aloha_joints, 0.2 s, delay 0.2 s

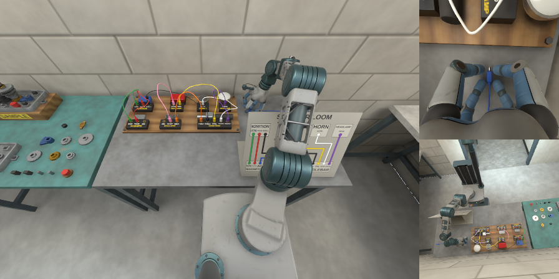R joints 22 -11 47 74 -30 59 56, 679 -48 873, -2 26 -97, 75 -63 -19, 31, tips 0 -25 157, 25 0 156, 0 25 156, -24 0 157. Torso joints 575. Base. Head 2 56. Camera 11 165 1534, 55 2 -83, 3 -100 0
[0.390, -0.200, 0.825, 1.291, -0.517, 1.037, 0.973, 0.19, 0.000, -0.025, 0.157, 0.025, 0.000, 0.156, 0.000, 0.025, 0.156, -0.024, 0.000, 0.157, 0.575, 0.000, 0.000, 0.000, 0.032, 0.982]

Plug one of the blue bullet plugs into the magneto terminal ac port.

[0.391, -0.202, 0.828, 1.294, -0.510, 1.031, 0.967, 0.19, 0.000, -0.025, 0.158, 0.025, 0.000, 0.157, 0.000, 0.026, 0.157, -0.026, 0.000, 0.157, 0.575, 0.000, 0.000, 0.000, 0.031, 0.982]
